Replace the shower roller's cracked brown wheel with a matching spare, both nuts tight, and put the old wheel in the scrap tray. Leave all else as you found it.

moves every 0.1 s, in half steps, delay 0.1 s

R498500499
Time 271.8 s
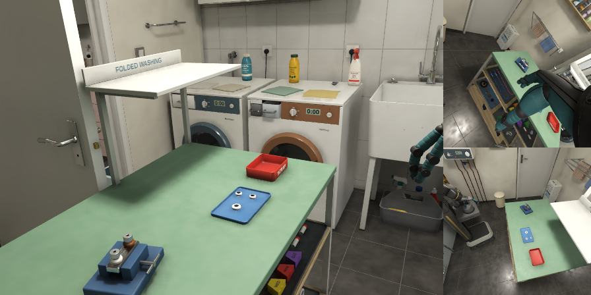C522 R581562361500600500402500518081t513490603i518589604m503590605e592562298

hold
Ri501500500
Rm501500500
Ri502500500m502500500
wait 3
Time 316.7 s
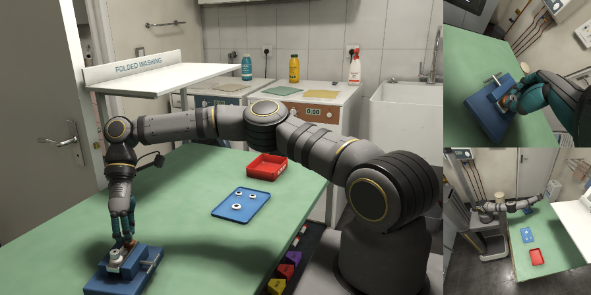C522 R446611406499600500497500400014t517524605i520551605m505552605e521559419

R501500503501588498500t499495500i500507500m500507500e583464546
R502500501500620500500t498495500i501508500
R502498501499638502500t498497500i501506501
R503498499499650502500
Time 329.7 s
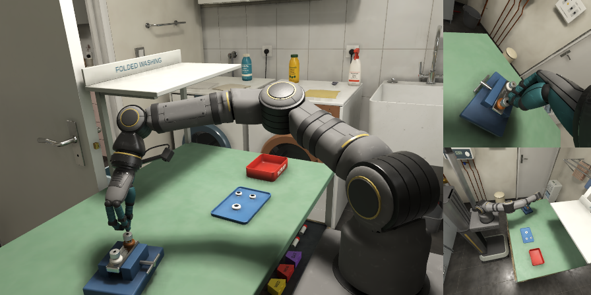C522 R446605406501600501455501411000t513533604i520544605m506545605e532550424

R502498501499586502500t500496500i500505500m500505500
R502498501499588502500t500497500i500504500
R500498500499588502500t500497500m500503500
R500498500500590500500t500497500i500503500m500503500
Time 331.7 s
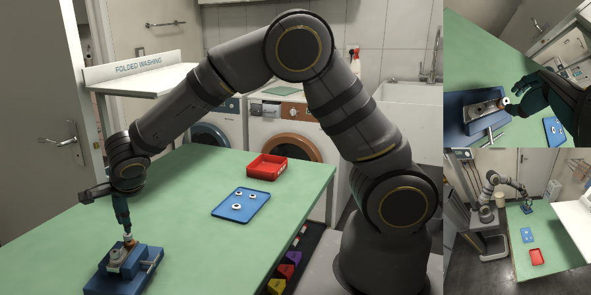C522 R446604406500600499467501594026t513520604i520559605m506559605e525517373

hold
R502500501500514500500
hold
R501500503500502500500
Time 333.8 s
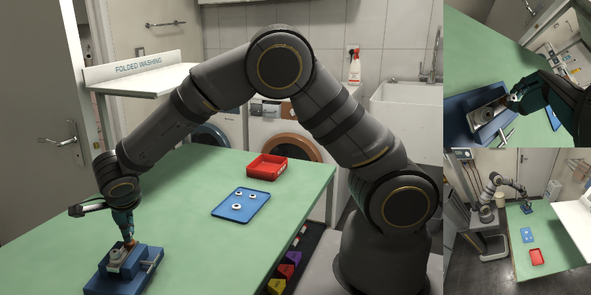C522 R446610406500600500478500598013t513526604i520552605m505552605e520521372

R501500498
Ri500495499
Rt501508497
Rt501509497i499494498m500494498
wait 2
R500500500500484500500
R500500500500466500500
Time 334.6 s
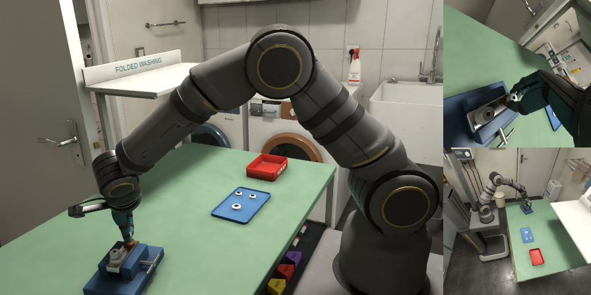C522 R446610406500600500478500598012t513527604i520552605m506552605e520521372

R500500500498438499500
R500500500498416499500
R500500500498402499500
R501502498500396500500
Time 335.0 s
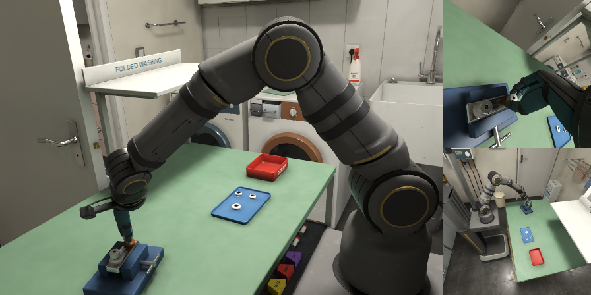C522 R446610406500600500448500586012t513527604i520552605m506551605e525517374

R501502498500394500500
R501504498500394500500
R501504498498396499500
R501504498497398501500e551530646
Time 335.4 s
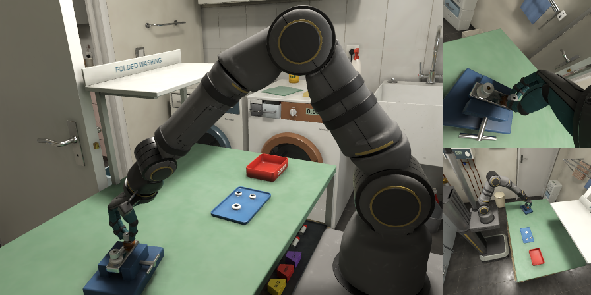C522 R446611405501600500410501544012t513527604i520551605m506552605e531515385

R501502498497398501500
R500498500497394503500
R498494499497392503500
R499492502494390504500
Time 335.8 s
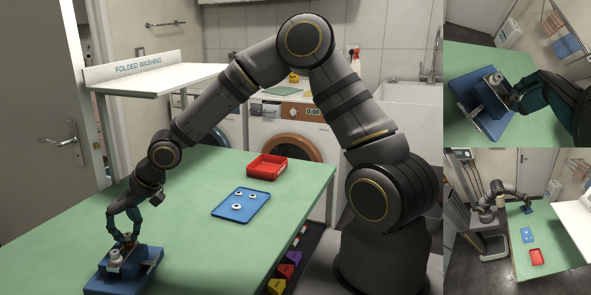C522 R446612405502600502400502491012t512527604i520550605m505553606e539526410

R499492502495390502500
R499494502495390502500i500498499m500493497
R500496500496390500500
R502498501496390499500
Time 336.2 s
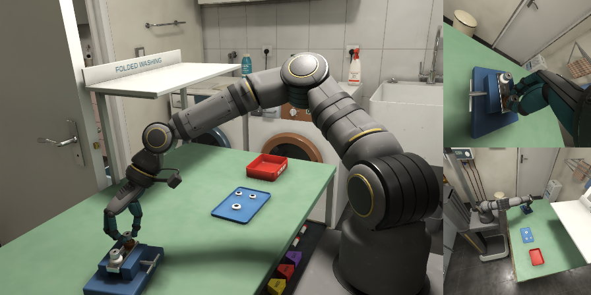C522 R446611405500600501418501443012t512526604i520550605m506551605e541541423

R502500501496390499500
R503500499496390499500
R503500499496402499500
R503498497499420497500
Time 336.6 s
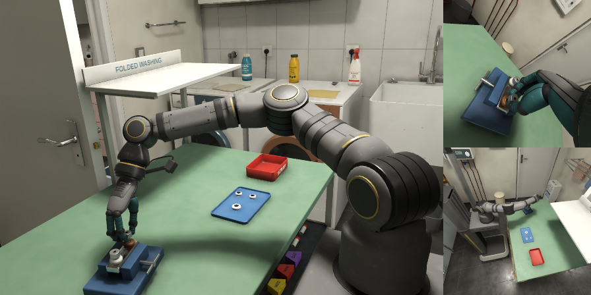C522 R446610406499600501470500405012t514526604i520550604m506551605e527556423

R503494497499450497500
R503488497499478497500
R501482498499502497500
R502474501501518498500
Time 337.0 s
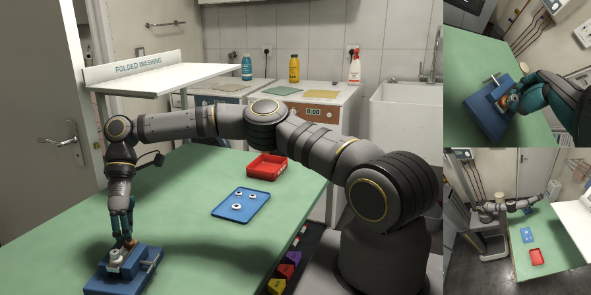C522 R446610405499600500496500400012t514526604i520550604m506551605e521559419

R502474501501524498500t499510497m499495498
R502476501500522500500t498508498i499498500m499496498
R502484501500516500500t498507498i499499500
Rt499507498
